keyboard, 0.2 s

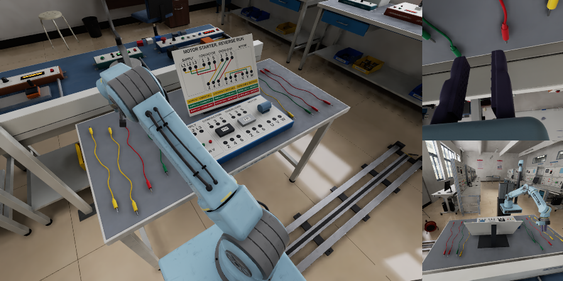R -383 584 662, -21 92 33, -85 -1 -53, 24. Base. Head -32 49. Camera 1481, 0 76 65, 100 0 0

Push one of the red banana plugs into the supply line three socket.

> a31 f24 w10 e1
